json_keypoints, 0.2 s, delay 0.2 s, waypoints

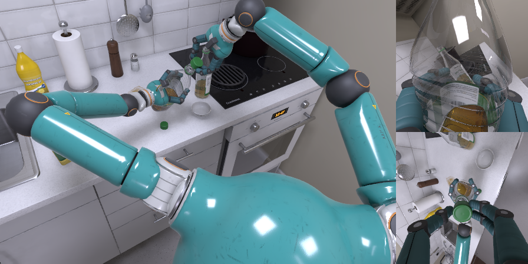R 457 262 304, 24 53 -81, -49 -66 -57, 28, tips 0 -24 145, 12 20 146, -12 23 147. L 522 326 162, 83 -55 -11, -51 -65 -56, 39, tips 0 28 144, 12 -29 145, -12 -27 145. Camera -249 137 736, 69 10 -72, 21 -97 7
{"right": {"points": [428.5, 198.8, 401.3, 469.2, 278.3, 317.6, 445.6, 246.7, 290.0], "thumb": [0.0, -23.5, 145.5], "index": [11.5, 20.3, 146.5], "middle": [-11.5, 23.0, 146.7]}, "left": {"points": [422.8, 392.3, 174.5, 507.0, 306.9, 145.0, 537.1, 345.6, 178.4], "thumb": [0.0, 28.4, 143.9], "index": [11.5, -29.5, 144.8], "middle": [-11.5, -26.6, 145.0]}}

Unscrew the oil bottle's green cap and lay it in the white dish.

{"right": {"points": [431.8, 195.8, 392.7, 471.7, 266.0, 302.5, 449.5, 250.1, 286.0], "thumb": [0.0, -13.4, 142.6], "index": [11.5, 15.0, 145.2], "middle": [-11.5, 11.8, 143.0]}, "left": {"points": [411.8, 424.3, 170.5, 499.6, 342.9, 146.6, 523.0, 373.8, 169.1], "thumb": [0.0, 16.0, 140.8], "index": [11.5, -27.4, 144.6], "middle": [-11.5, -20.3, 144.4]}}
